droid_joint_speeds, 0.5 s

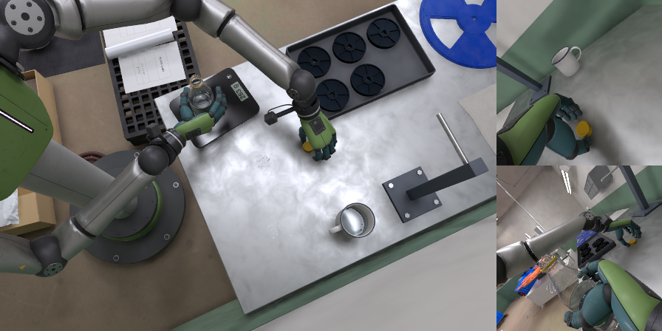R joints 26 -7 -72 83 45 -17 61, 311 369 131, -45 87 -21, 89 46 1, 67, tips 15 6 124, 21 88 125, 4 88 125, -12 88 122, -28 88 109. L joints 44 53 -54 67 83 -43 -26, 621 414 14, 0 0 -100, -90 43 0, 44, tips 16 -21 124, 21 -80 125, 4 -80 125, -12 -84 122, -28 -86 109. Camera 627 56 1071, -12 21 -97, 87 49 0

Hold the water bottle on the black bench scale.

[0.00, -0.02, -0.02, -0.02, -0.05, 0.02, 0.05, 0.44, 0.000, 0.002, 0.000, 0.000, -0.014, 0.000, 0.000, -0.016, 0.000, 0.000, -0.016, 0.000, 0.001, -0.012, 0.000, 0.00, 0.00, 0.00, 0.00, 0.00, 0.00, 0.00, 0.46, -0.001, 0.024, 0.003, 0.000, -0.009, 0.000, 0.000, -0.007, 0.000, 0.000, 0.000, 0.000, 0.000, 0.000, 0.000]
